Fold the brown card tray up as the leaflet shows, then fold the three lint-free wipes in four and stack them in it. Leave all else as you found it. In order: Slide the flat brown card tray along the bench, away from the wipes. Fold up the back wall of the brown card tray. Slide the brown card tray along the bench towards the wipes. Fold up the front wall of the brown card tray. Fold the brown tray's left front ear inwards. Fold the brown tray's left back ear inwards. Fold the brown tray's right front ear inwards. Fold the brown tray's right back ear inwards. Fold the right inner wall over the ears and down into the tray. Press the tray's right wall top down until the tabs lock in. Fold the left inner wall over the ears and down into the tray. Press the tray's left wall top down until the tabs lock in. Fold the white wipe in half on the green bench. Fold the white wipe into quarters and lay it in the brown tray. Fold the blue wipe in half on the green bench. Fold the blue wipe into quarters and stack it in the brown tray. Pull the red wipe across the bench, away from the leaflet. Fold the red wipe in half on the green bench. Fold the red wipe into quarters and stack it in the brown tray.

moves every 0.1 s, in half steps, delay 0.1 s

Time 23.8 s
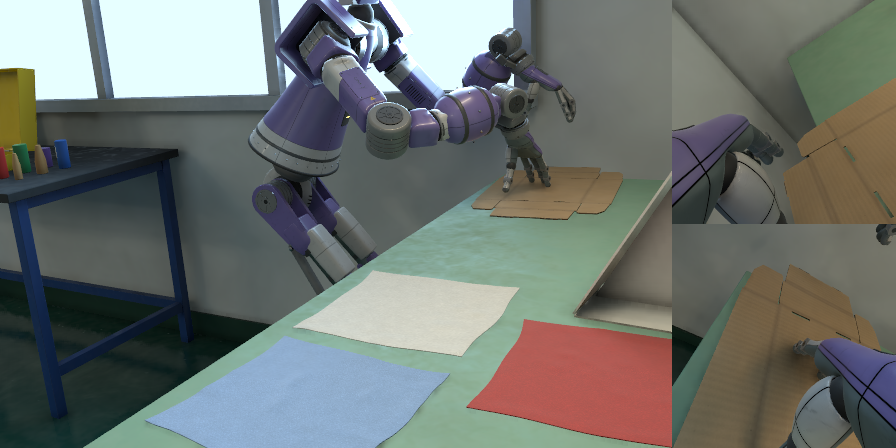C516 R599602671486598485569520570096t515494624i529636605m504651605r482629612e522558636 L631571723500600500407500538096t515512623i521394624m504394625r487393622e577575775

R509490482499496502500i498498502r502502498
R513492475500494500500r499499501
R519496468500492500500
R523498463499492502500
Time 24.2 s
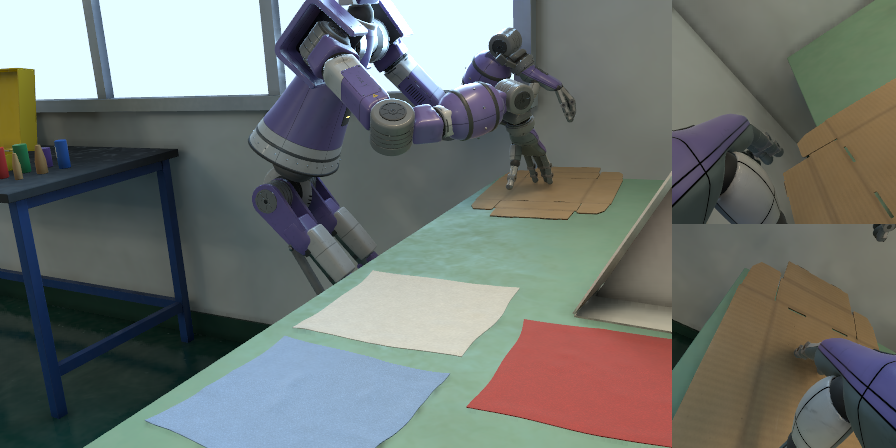C516 R601601667485597484567522571096t515494624i525633608m504651605r486632609e524556636 L631571723500600500407500538096t515512623i521394624m504394625r487393622e577575775

R524498461499494502500
R527498458498494499500
R527498458500492500500
R526498460500492500500
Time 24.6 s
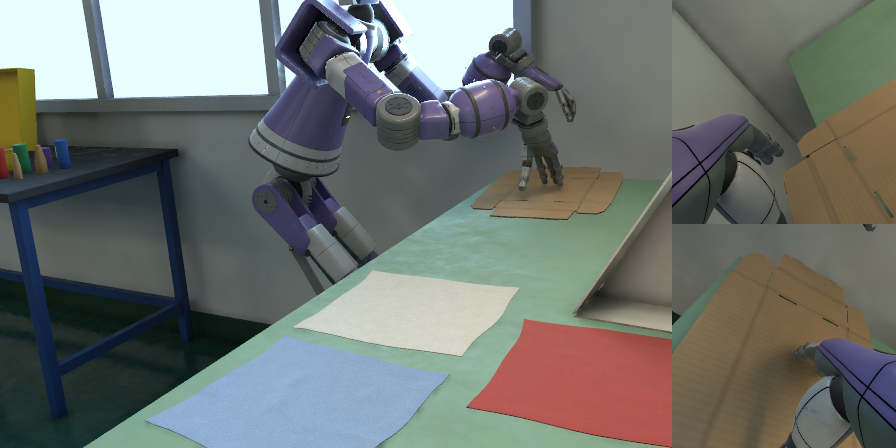C516 R606600659485597483563523574096t515494624i525633608m504651605r485631610e528554636 L631571723500600500407500538096t515512623i521394624m504394625r487393622e577575775

R525500461500494500500
R525500463498494499500
R521502469498494499500
R515504475498494499500
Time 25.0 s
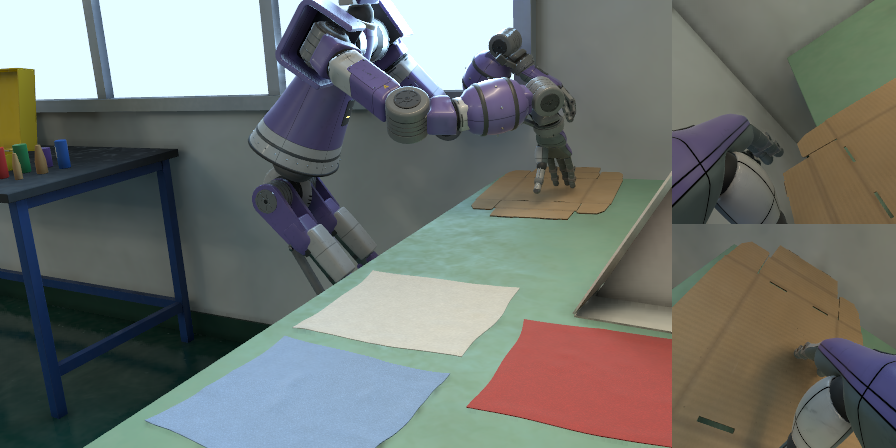C516 R611600651485597482559523577096t515494624i525633608m504651605r485631610e534551638 L631571723500600500407500538096t515512623i521394624m504394625r487393622e577575775

R511510482
R508516488
R506516493500500500500
R503510497
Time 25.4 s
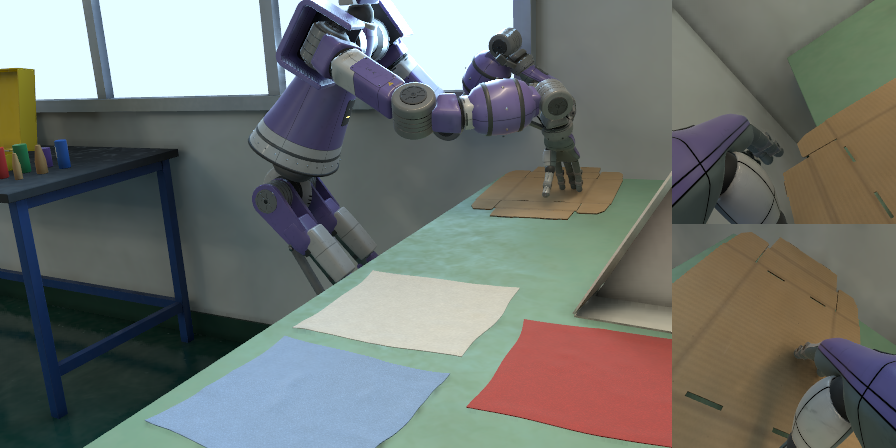C516 R614602647486597481557523579096t515494624i525633608m504651605r485631610e537549640 L631571723500600500407500538096t515512623i521394624m504394625r487393622e577575775

hold
Rm499499500r498499500
Ri499500499m498499500r497499501
Ri499502498r497498501
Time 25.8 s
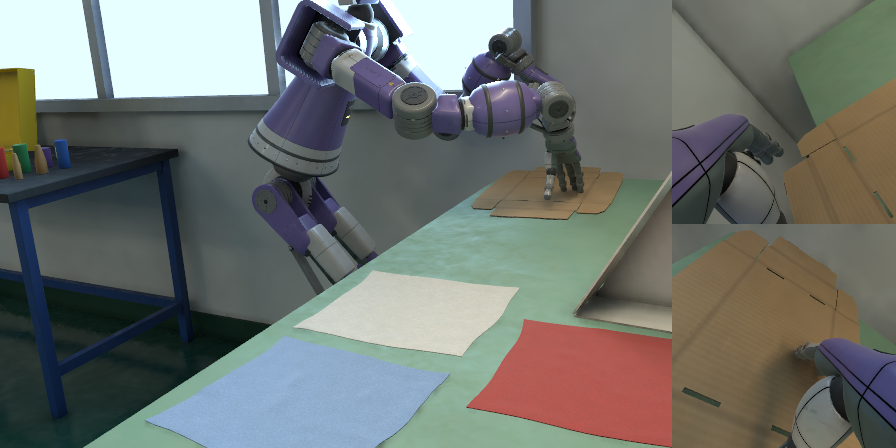C516 R614603647487597482557522579096t515494624i525633608m505651604r485632609e537549640 L631571723500600500407500538096t515512623i521394624m504394625r487393622e577575775

R498506499i499501498m498499501
R498508499i499500500m499499502r498498502
Ri500499502m500498504r499498502
Rm501497505r500498502
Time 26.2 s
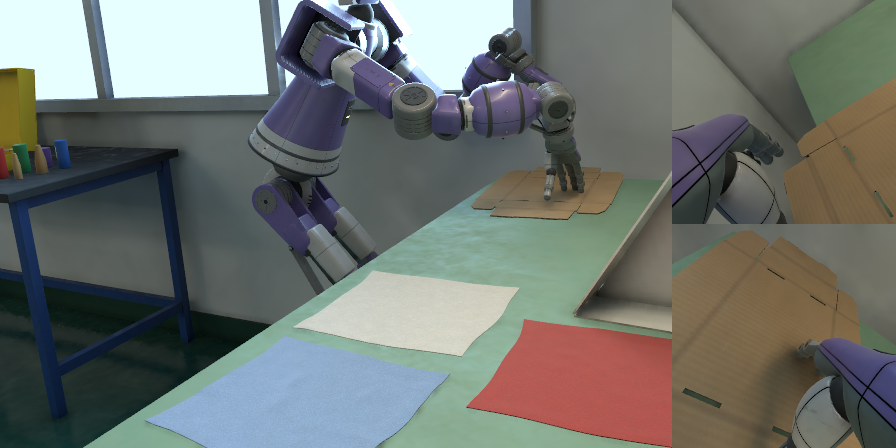C516 R614603647487598482557522579096t515494624i524634607m503651604r484631609e537550640 L631571723500600500407500538096t515512623i521394624m504394625r487393622e577575775

Ri501499501m501497503r501498502
Rm502501498r502498502
R498510499m502504494
Rm502504494r501498501
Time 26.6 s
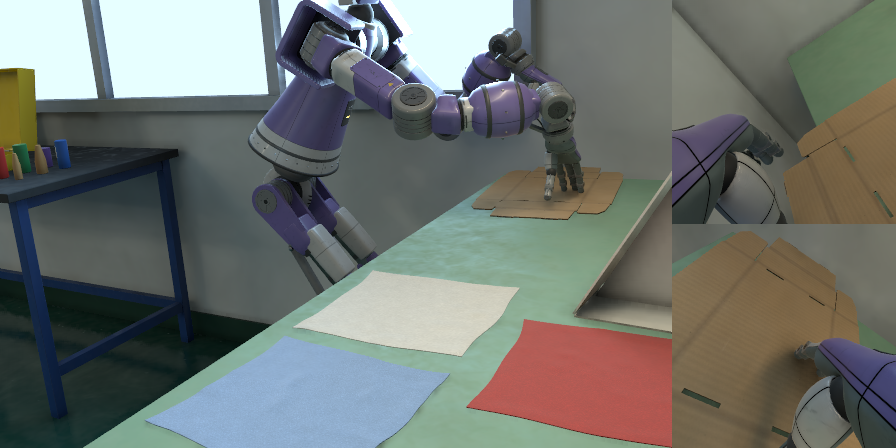C516 R614603647488598482557521579096t515494624i525633608m504651605r485631610e537550640 L631571723500600500407500538096t515512623i521394624m504394625r487393622e577575775

Rm500502496r500499500
R498508499i500499501m499498502r499500499
Ri499499501m498497504r498500499
Ri499498502r498499500
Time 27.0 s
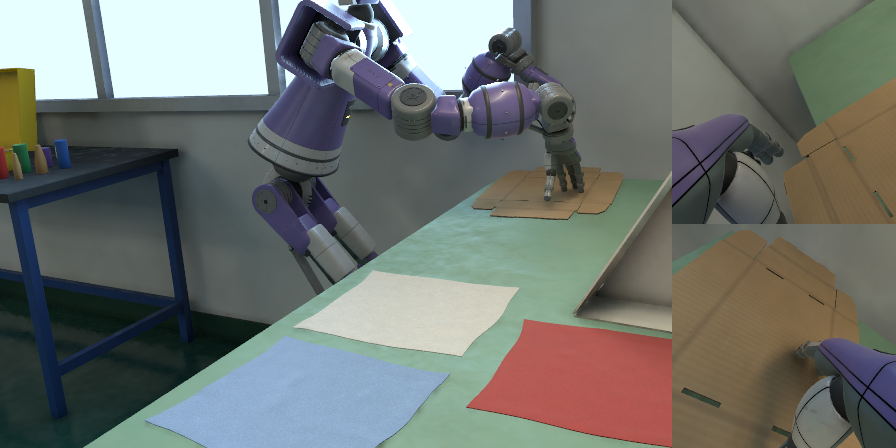C516 R614603646488598482557521579096t515494624i525634608m505653601r485632609e537550640 L631571723500600500407500538096t515512623i521394624m504394625r487393622e577575775

R497506503i499497503r497497502
R493508510497502503500i500496503m500498503r498497503
R488508521i501498501m500496505r499496505
R480510534497504503500i503501499m501495506r501495505
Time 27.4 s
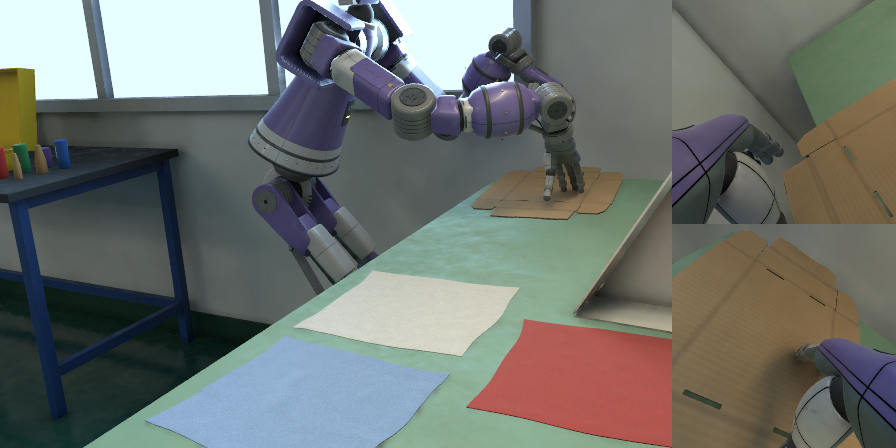C516 R614603647488598482557521579096t515494624i523632609m504651604r483631610e536550640 L631571723500600500407500538096t515512623i521394624m504394625r487393622e577575775

R473510542496504505500i504502498m502496504r504496503
R470510546498504506500i504503497m503498502r506498501
R469510550498504508500i500501499m503500500r509501498
R467510549498504508500i498500501m502502498r509503496
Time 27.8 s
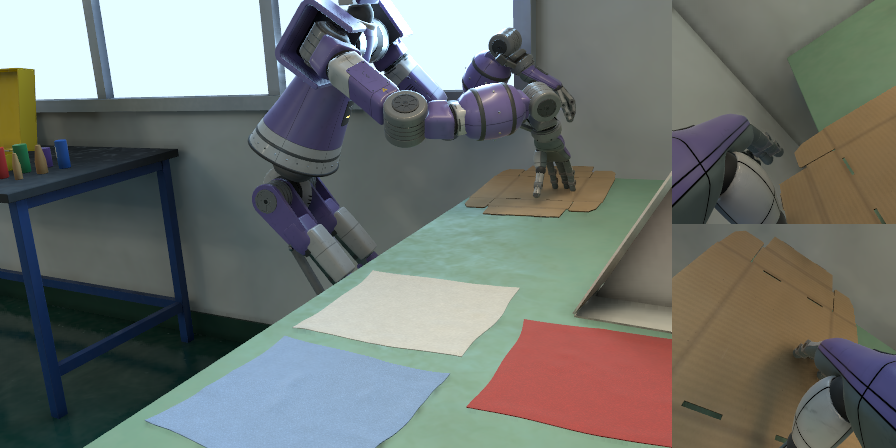C516 R610603655488598483561521577096t515494624i527633608m505649607r483629612e531553638 L631571723500600500407500538096t515512623i521394624m504394625r487393622e577575775

R467510551496504505500m500503496r508504495
R469508551496504505500m497503496r503503497
R471506552498504506500i498497502m496502496r496501500
R472508548499504504500i499498502m495499500r490498503
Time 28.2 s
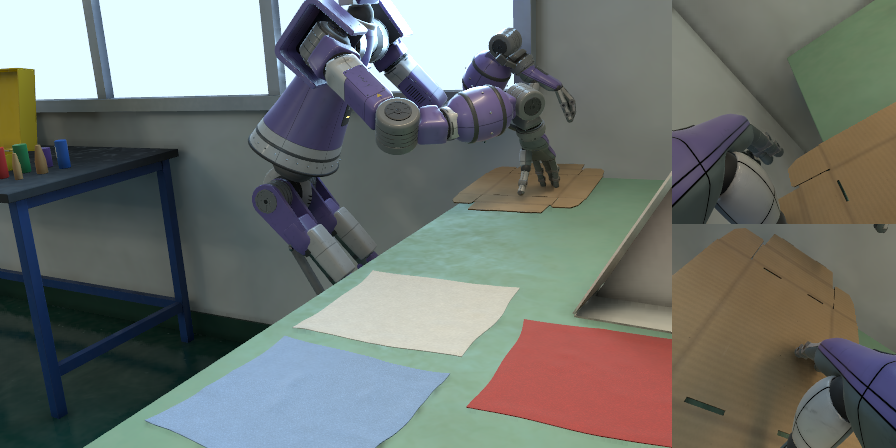C516 R605603665487598483563522574096t515493624i525635607m505653602r492634607e527557638 L631571723500600500407500538096t515512623i521394624m504394625r487393622e577575775

R474508540i500497502m497497503r490495505
R478508533499502504500i504496503m501498504r490494505
R485508525i507497502m503499503r494493506
Ri508497502m506498503r501493505
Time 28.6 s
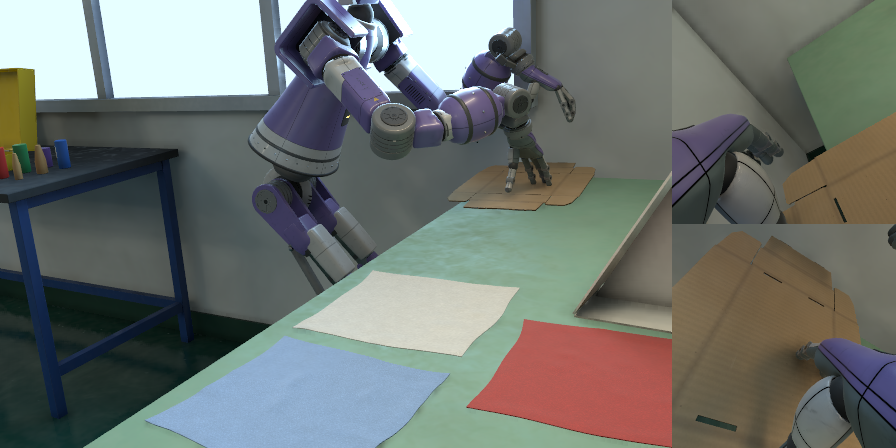C516 R600603673487598484565521573096t515494624i523632608m501652603r479632610e524559638 L631571723500600500407500538096t515512623i521394624m504394625r487393622e577575775

Ri507499501m507497503r511495504
R493512502i502500500m506499500r510501499
Ri496501500m503502497r510504496
Ri490503498m497502496r510505495
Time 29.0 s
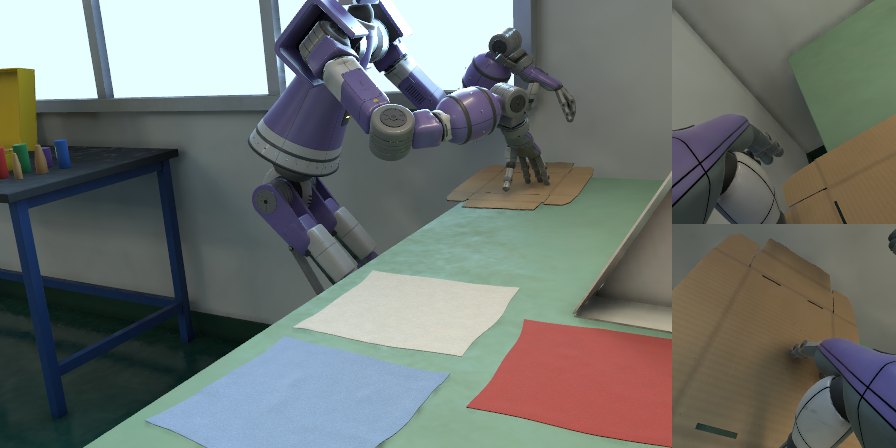C516 R600603675487598484566520572096t515494624i531631609m509651605r480630611e524560638 L631571723500600500407500538096t515512623i521394624m504394625r487393622e577575775

R492508506i490502498m493501498r510503495
R488508511i490501499m489499501r508500499
R481506517496498505500i491502497m493498503r502496503
R475508522i496505495m500497504r496497504
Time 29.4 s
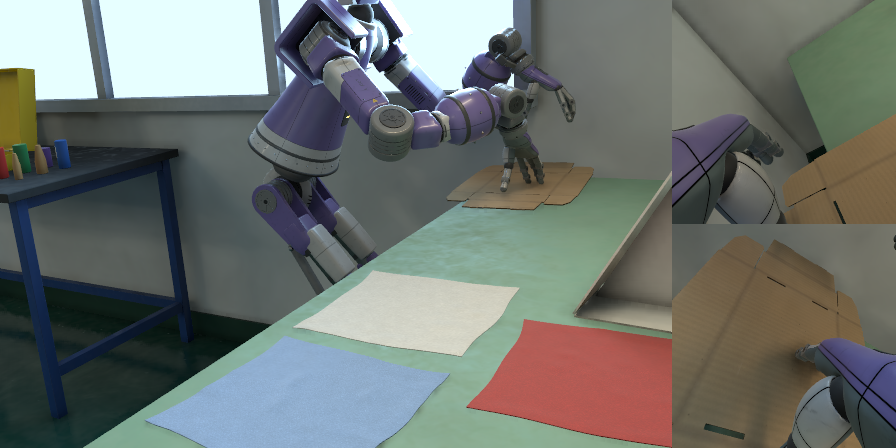C516 R598603676486598484565521573096t515493624i521633608m502652602r491634606e523560638 L631571723500600500407500538096t515512623i521394624m504394625r487393622e577575775

R472508527i504505496m506496506r491495505
R467508530496498505500i511505496m512494507r490495505
R470508527496496505500i511501500m512493508r490494505
R474510520i504497503m512497502r495493505
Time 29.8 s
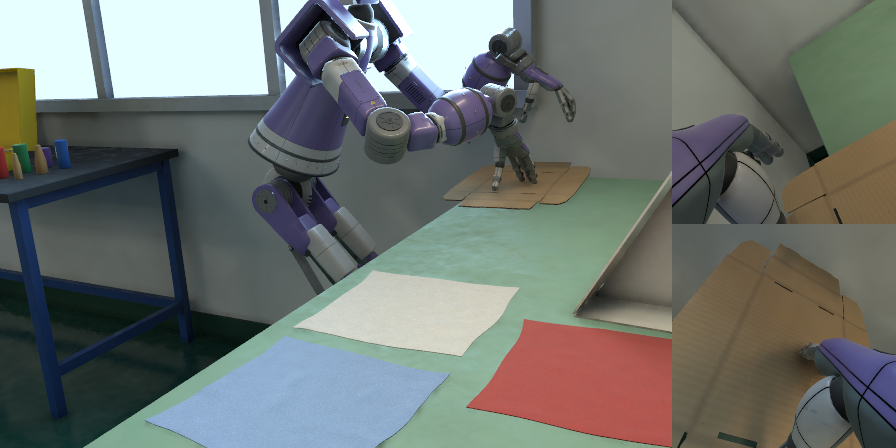C516 R594603681487598484565521573096t515494624i522638604m502652604r482633609e521561638 L631571723500600500407500538096t515512623i521394624m504394625r487393622e577575775

R482510512i499495505m510501497r502493505
Rm506504494r511494504
Rm501505494r511495503
Rm494505494r510497501
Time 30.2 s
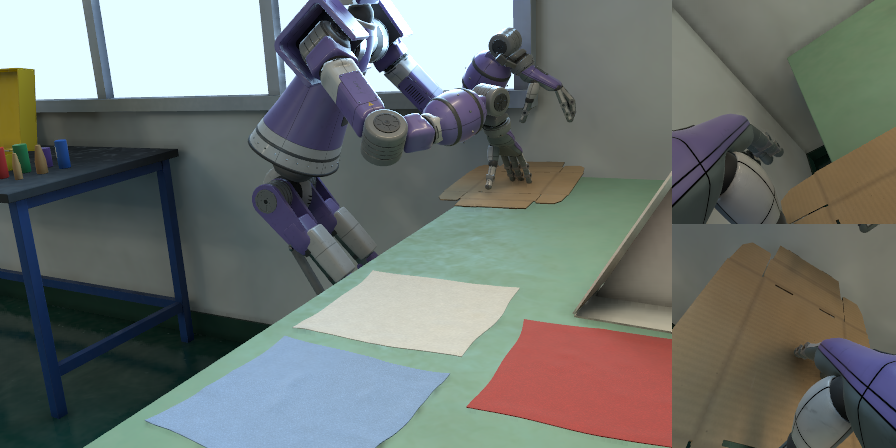C516 R591603684487598484565520574096t515494624i525634608m511651605r480631611e519562638 L631571723500600500407500538096t515512623i521394624m504394625r487393622e577575775

Ri499502498m488505494r510497501
Ri498505495m492504494r510497501
R493510502m498502497r509496502 Lt507496501i500497499m500499500
Ri498505495m502500500r505495503 Lt537474501i501491496m500491499r500496499
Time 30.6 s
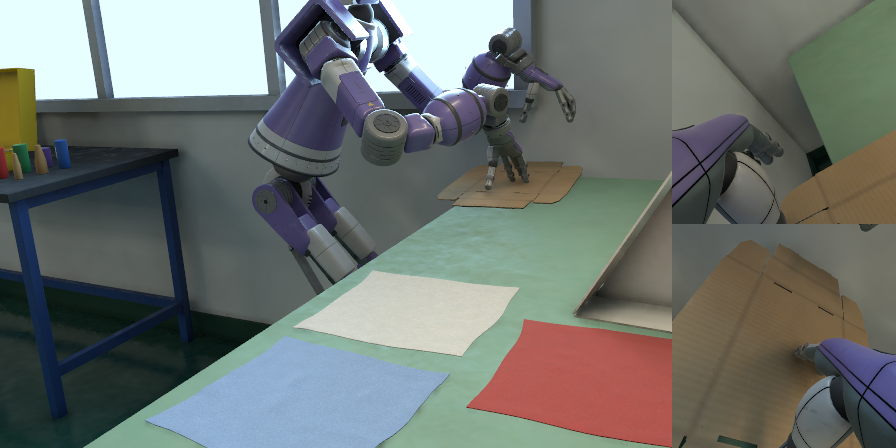C516 R591603683487598484565521573096t515494624i525635607m502655600r488632609e519562638 L631571723500600500407500538096t515512623i521394624m504394625r487393622e577575775

Ri500503497m502501499r498494505 Lt557443487i503475486m500478495r499487495
Ri501499501r494495505 Lt549419467i505470479m500462483r497472485
Ri501496504m501501499r490495505 Lt509413453i504473478m500465479r496470480
Rr490494505 Lt485440464
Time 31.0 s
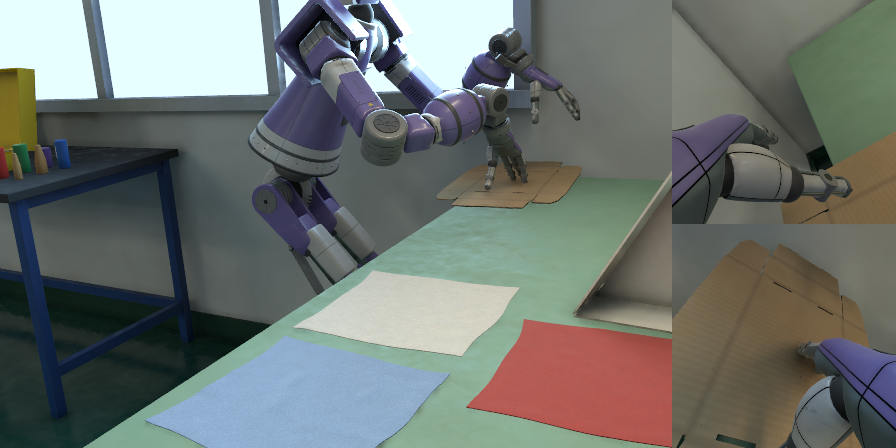C516 R591603684487598484564521574096t515494624i524637605m504655600r487632609e519562638 L631571723500600500407500538064t579443603i525368609m504361615r485371612e577575775

Rm500499501r490493505 Li501495495r498491492
Ri501499501m500499501r492493504 Lt489491496i501499499m501499499
Rm500499501r496497501 Lt497498499i499517509m501512509r500504504
Rm500497503r501501498 Lt502502502i498541510m501536516r501524513
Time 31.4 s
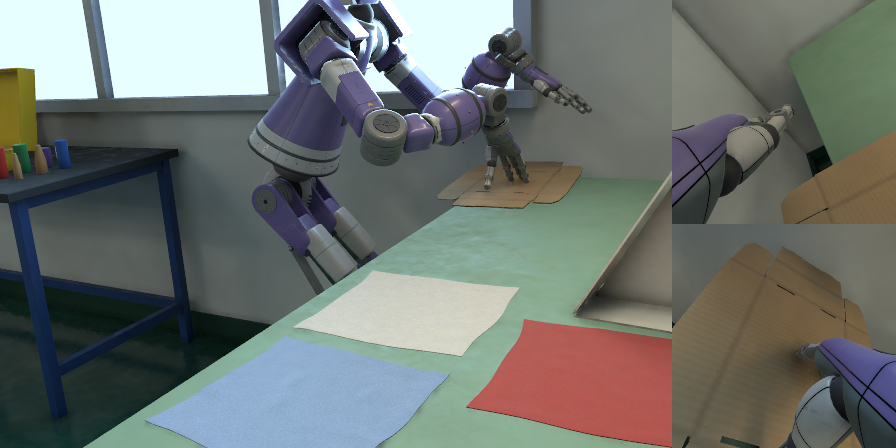C516 R590603684487598484563520575096t515494624i524634607m504654601r480631611e519562638 L631571723500600500407500538030t560399576i526362603m504348603r483357600e577575775

Ri500501499m500497503r505501498 Lt502503503i497551501m500555510r503547513
Ri500503497r509499499 Lt504504502i498537492m500550497r503549502
Ri500505495m500496504r511497502 Lm500529493r502536494
Rm499494506r511495504 Lt503502500
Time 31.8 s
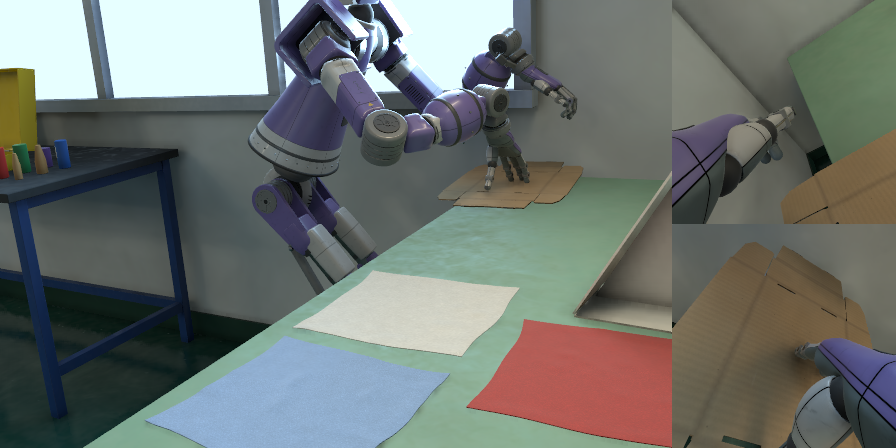C516 R591603684487598484564521574096t515494624i526635606m505653602r483633608e519562638 L631571723500600500407500538000t562402579i523414608m505404616r486403613e577575775

Ri499505495m498493507 Lt502502501m500504498r500507497
Ri499499501m497492508r503495505 Li500501499r500503498
Ri500496504m496492508r498495505 L503504497m500501499
Ri500494505m495492507r493494505 L510512493498500501500e504498509
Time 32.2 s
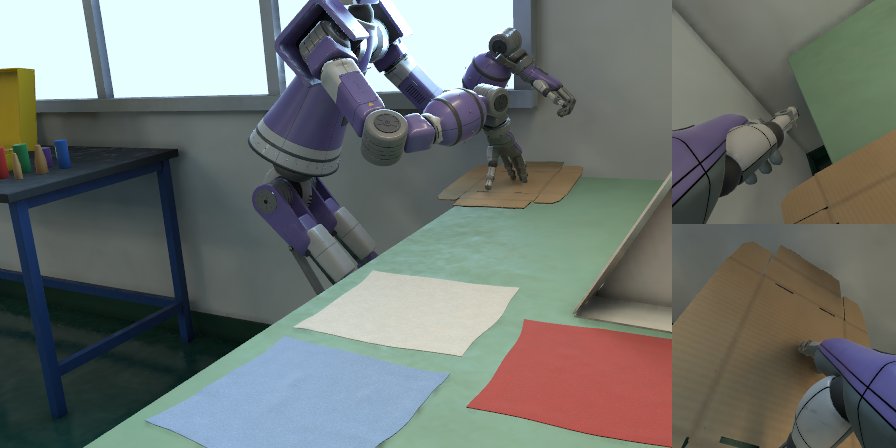C516 R591603684487598484564521574096t515494624i525639602m505651604r490632609e520562638 L631571723500600500407500538000t564404579i523419605m505416611r486421607e577575775

Ri500496504r490494504 L516520488498502501500e508496517
R495510496i500498502m497494505r490494503 L523528486496502501500e506496516
Rm501497503r490497500 L524534482495504503500
Rm505500501r494500498 L526538480495504503500
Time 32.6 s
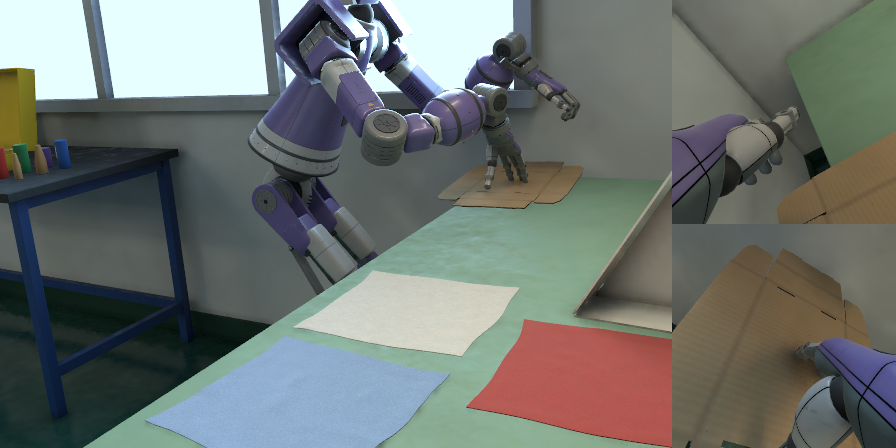C516 R591603684488598484563520575096t515494624i525634608m500648607r482630611e519562638 L634575721499600498408500539000t565404580i523420605m505416611r486421606e578574777

R497510495m510502499r499501498 L526542480493504502500
R497508497i500502498m512502499r506502499 L526542482493502502500e496504505
Ri500505495m512501498r510501501 L523544484493502502500e504498516
Ri499505495r511497504 L522542488493502502500e505498518
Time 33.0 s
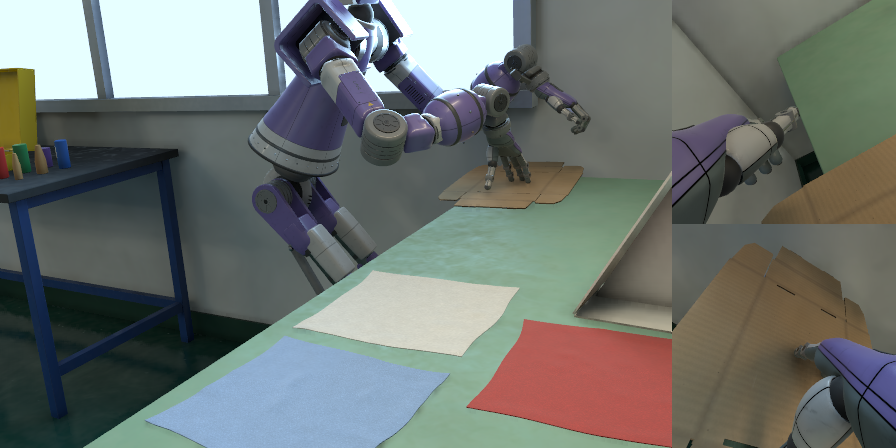C516 R591603684487598484564521574096t515494624i525634607m506652604r480632608e519562638 L639583716497600494409499541000t565404580i523420605m505416611r486421606e577575777

Ri498505495m501502497r511495504 L520544487493504502500
R495508503i499502498m491500500r509492505 L520544489493504502500
Ri500498502m488498502r505491506 L517546490
Ri501496504m493497503r499490506 L514544494494502500500
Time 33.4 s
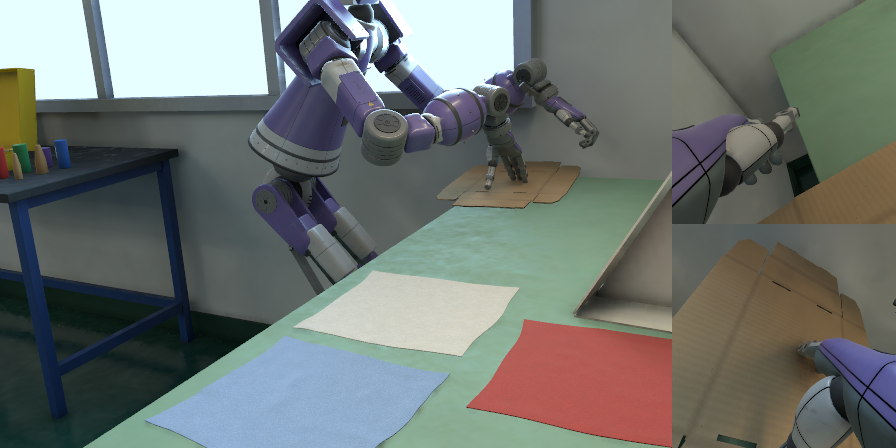C516 R591603684487598484564521574096t515493624i524638603m510654601r490633609e520562638 L643592714494599490410499543000t565404580i523420605m505416611r486421606e578575779

Ri501496503m499498502r493491506 L512546493
Ri500497502r491492505 L514550494
Ri500498501m502500501r491491505 L512550493500500500500
Rm503499502r491492504 L508548494
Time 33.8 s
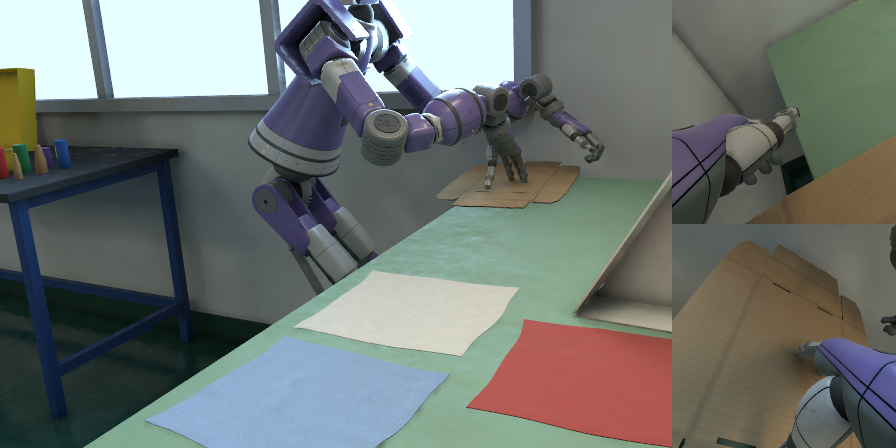C516 R591603684487598484564521574096t515494624i525633607m503651604r486631610e520562638 L646602712494599488410500544000t565404580i523420605m505416611r486421606e576576779

R497510495m504499502r492492504 L502550499
Rm503498502r495494504 L495552503
Ri500498503r499496504 L485538508
Rm501499501r502496504 L476518512
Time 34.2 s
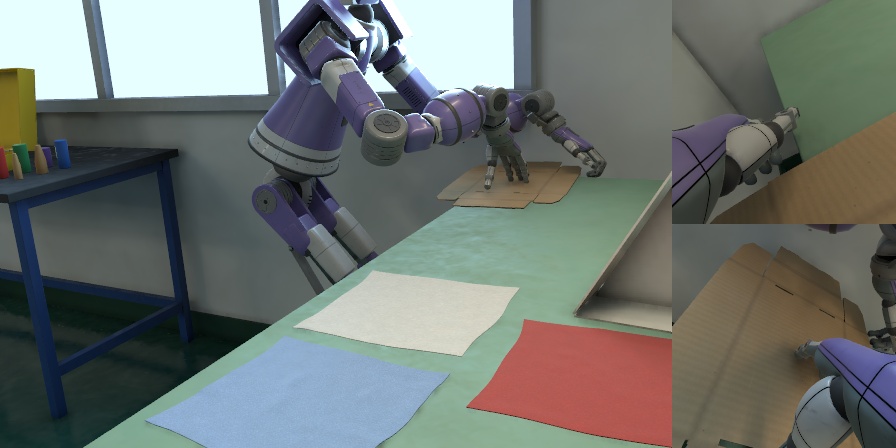C516 R591603684487598484563521575096t515494624i524633608m506651605r481630610e520562638 L647612712494599488410500544000t565404580i523420605m505416611r486421606e574578779

Ri500500501m499499500r505498502 L473504513
R497508497m497500499r508499501 L473502513
Ri500501499m495501498r509499500 L481502509
Ri499505495m494501498r508499500 L490500506
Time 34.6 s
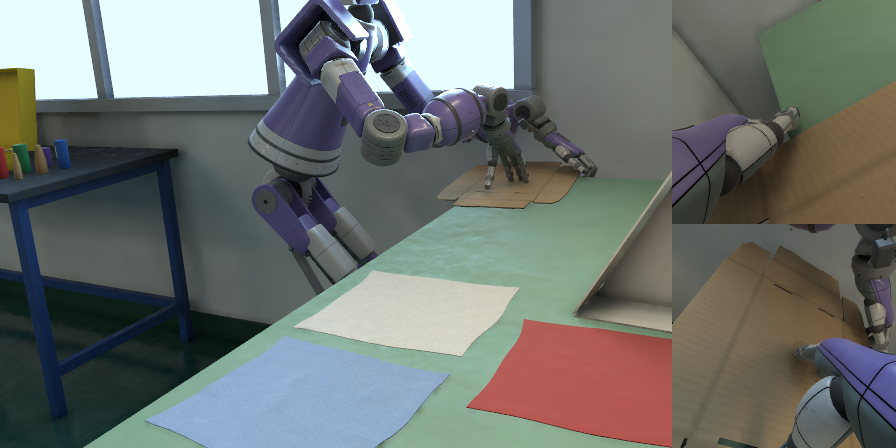C516 R591603684487598484564521574096t515494624i525632609m505651604r484631610e519562638 L641614714494599487410500544000t565404580i523420605m505416611r486421606e569581782

Rm498500500r506499500
R496508501i497505495m502499501r502498500 L500500500
Ri497505495m503499502r499497501
Ri498505495m505498503r496496502 L501498498
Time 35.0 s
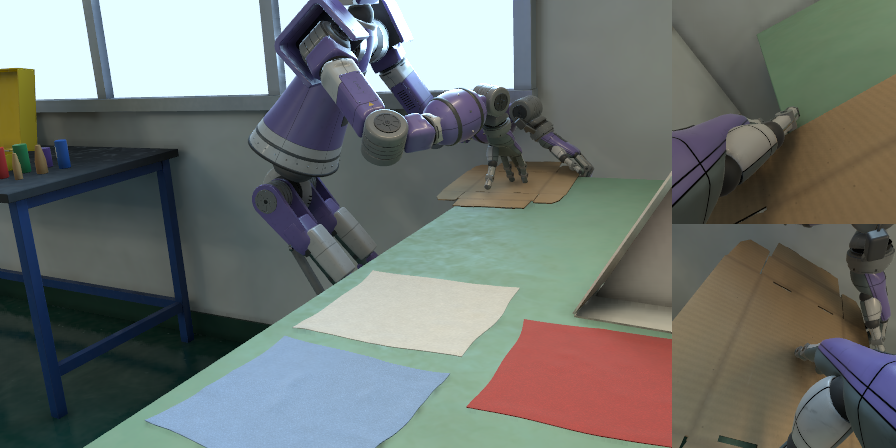C516 R591603683486598483564521574096t515493624i524634607m502652603r488633609e520562638 L640614715494599488410500544000t565404580i523420605m505416611r486421606e568581783

R496508501i500505495m506496506r493495504 L500496500
Ri502501499m508495506r492495505 L502492501
Ri502497503m508494506r491494505 L502488501
R496510501i502495505m508498502r494494505 L502484501
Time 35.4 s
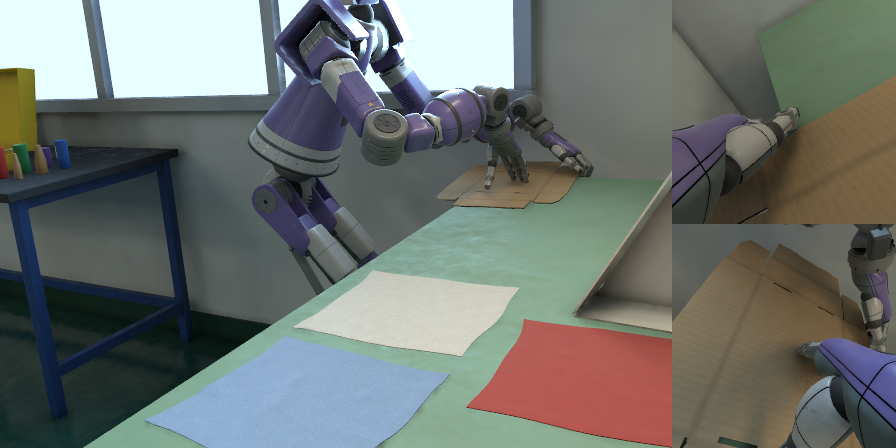C516 R591603684487598484564521574096t515494624i523639603m504651605r483631609e520562638 L640613715494599488410500544000t565404580i523420605m505416611r486421606e569581783

Rm506502497r497496504 L502482501
Rm502504494r501497503 L500480500
R497508497m496505494r505498501 L500480500
Rm490505494r507505495 L500480500
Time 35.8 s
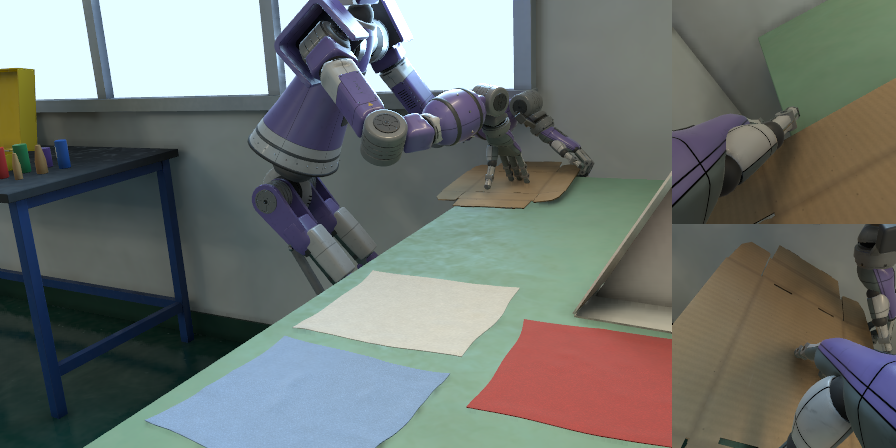C516 R591603684487598484564520574096t515494624i525634608m510651605r481631611e519562638 L640610715493599488410500544000t565404580i523420605m505416611r486421606e570581783

Rm490504494r509505495 L498478501i501500500
Ri499502498m497502498r508505494 L496480501
Ri498503497m502500500r506502497 L494482500
Ri498505495m505501499r502497502 L494484500i501500499
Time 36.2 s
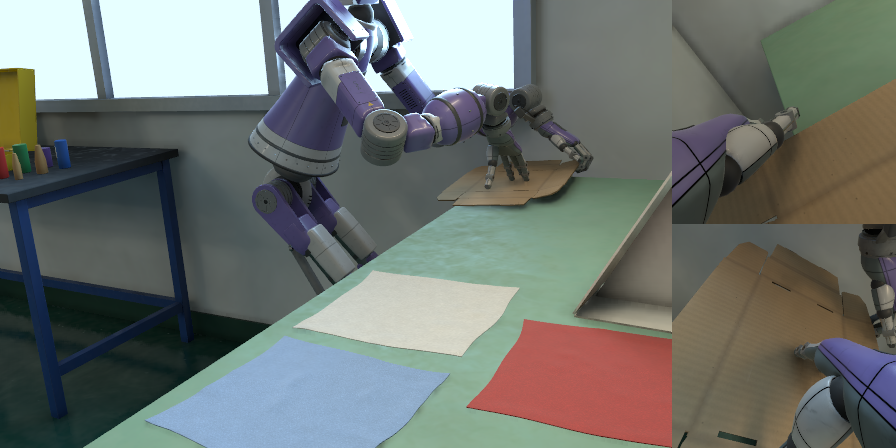C516 R591603683487598484564521574096t515494624i526635607m500655600r487637605e519562638 L640607716493599488410499544000t565404580i523420606m505416611r486421606e570580783

R497508503i497505495m507499501r499492506 L496488501
Ri497505495m507499501 L496492499
R495510503496498507500i500499501m503498502
Ri502495505m498496504
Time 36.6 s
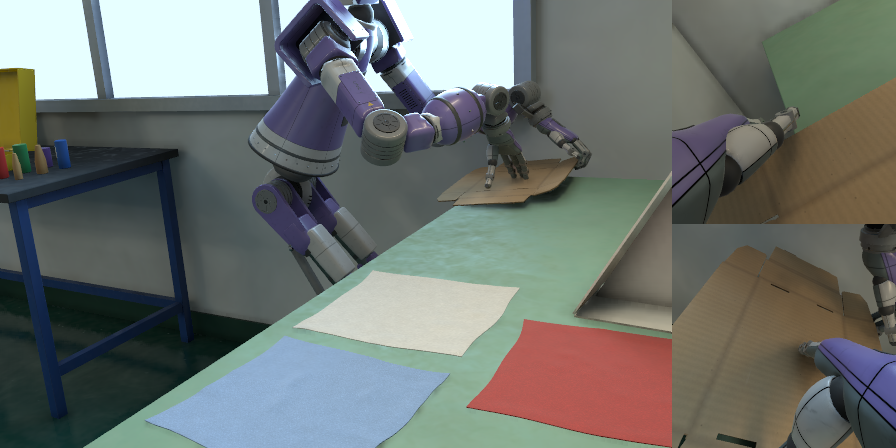C516 R591602684488598484564520574096t515494624i523640602m508655600r489636605e519562638 L639605716493599488410499544000t565404580i523418606m505416611r486421606e570580784

R494510498i502494506m496496504r500494505 Li501502498
R496508499i501495504m495495505
Rm493494507 Li500502498
Rm492492508 Li500502499
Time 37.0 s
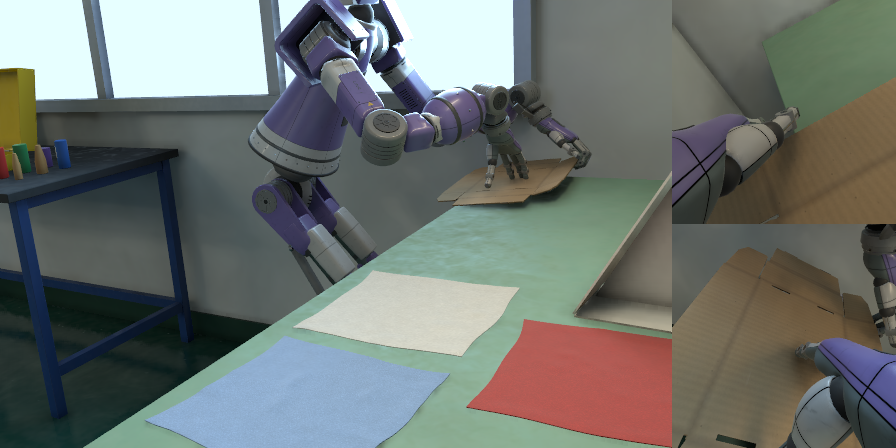C516 R591602684488598484564520574096t515494624i525634607m506652603r487635606e519562638 L639604716493599488410499544000t565404580i524419605m505416611r486421606e570580784

Rm493492508
R495510496 Li500503499
R495510496m495493506 L499494498
Rm496495504 L497492497
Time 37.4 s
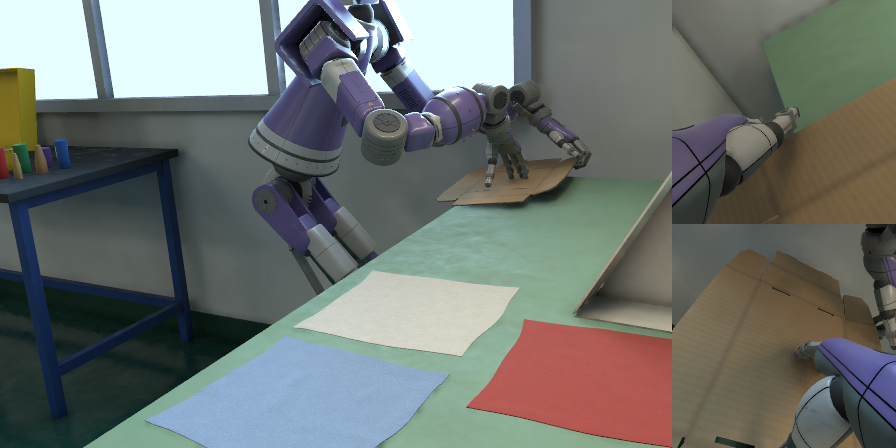C516 R591602684488598484563520575096t515494624i525633608m503651605r486634607e520562638 L639604716493599488410499544000t565404580i523419605m505416611r486421606e570580784

R495510496m497497502r502495503 L494488498499502498500
R495510496m498497502 L492486498
R497510497m500498502r501496503 L492484500
R497510497m501499502 L490484499
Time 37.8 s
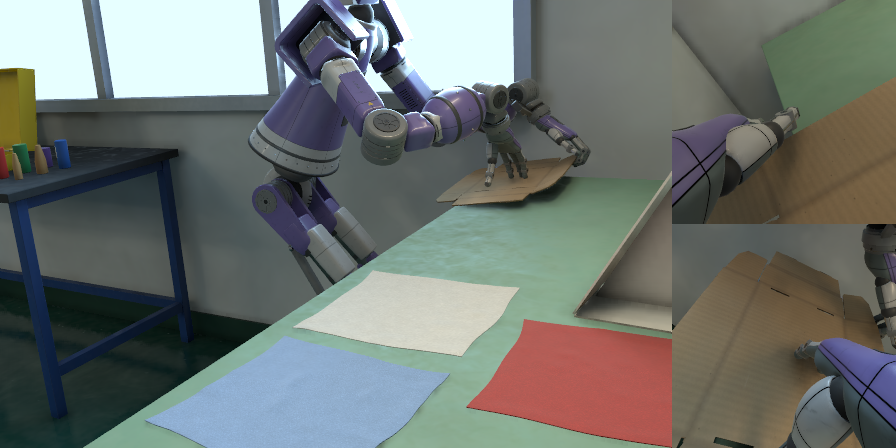C516 R591601684488598484563520575096t515494624i525633608m503650605r487633607e519562637 L638603716494599488410500545000t565404580i523419605m505416611r486421606e570580784

Rm501499502 L485484500
R496510499m501500501 L483486501
R496508499 L483486501i501504498
Rm498500500r499496503 L483488501
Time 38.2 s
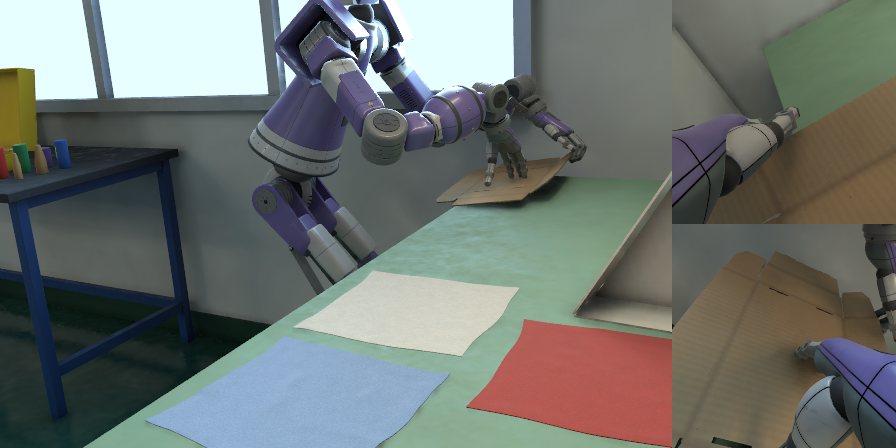C516 R591601684488598484563520575096t515494624i525633608m506651605r489633607e520561637 L635600717494599488410500544000t565404580i523418605m505416611r486421606e570581785

Rm496502497 L481490501i501505498
Rm495504494 L481492503
R499508498m494504494 L481492503i501505498
Rm497501498 L482492503
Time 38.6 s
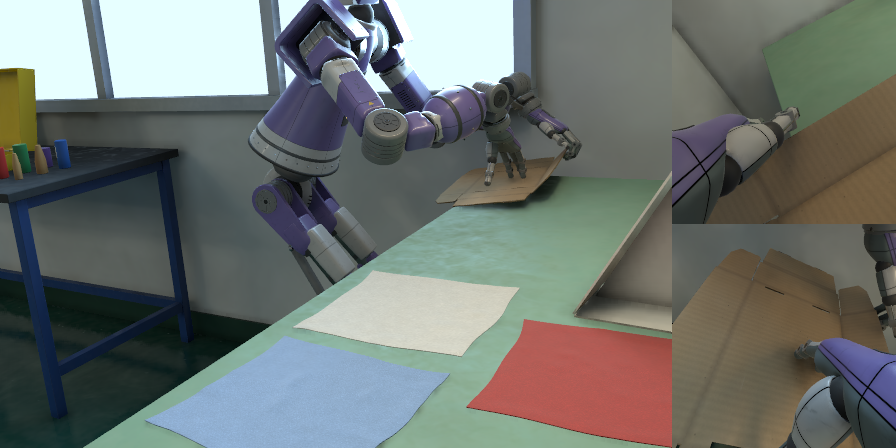C516 R591601684488598484563520575096t515494624i525633608m502653601r491633607e520561637 L632598717494599487410500544000t565404580i523419605m505416611r486421606e569581785

Rm502498503 L483496501i500505497
R498508499m503497504 L487496501
Rm503497504 L491498502
L496498501
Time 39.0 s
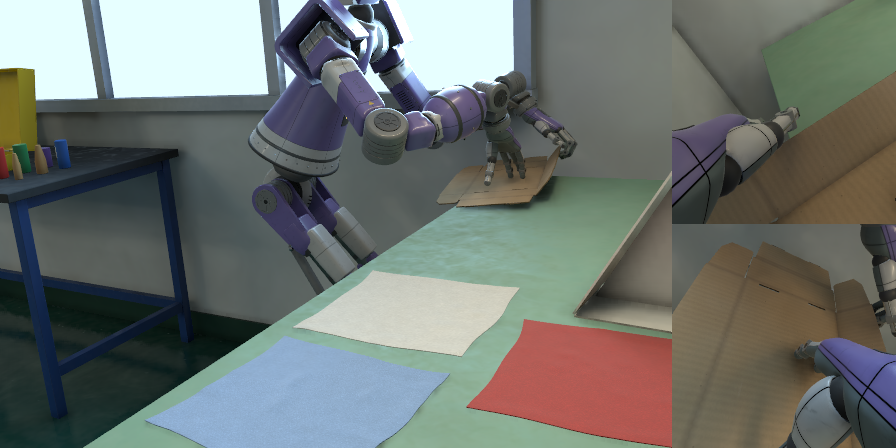C516 R590601684487598484563521575096t515494624i525633608m503652603r492632608e520561637 L630597718494599487410500544000t565404580i523420604m505416611r486421606e567582786

R499508498m502497503 Li500503499
Rm503496504
Rm503496505
Rm502496504 Li501503499
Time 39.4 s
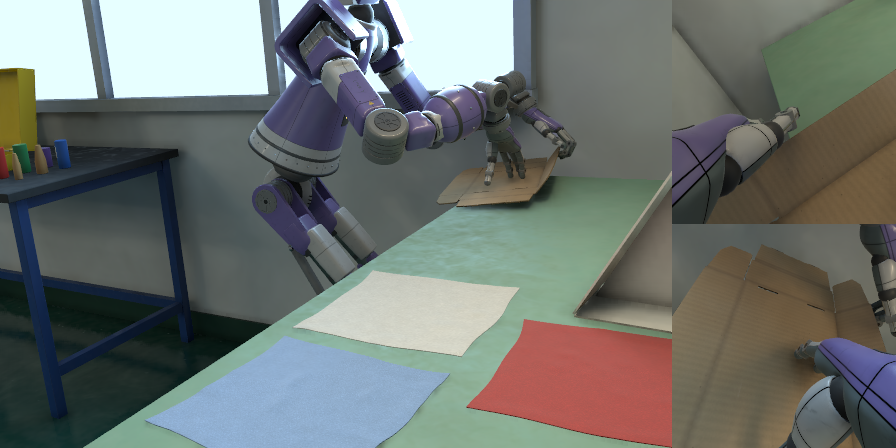C516 R591601684487598484563521575096t515494624i525633608m505650605r492631608e520561637 L630597718494599487410500544000t565404580i523420604m505416611r486421606e567582787

Rm501497503
Rm500498502
Rm499499501
R499510498m498500500
R499514498m498501498
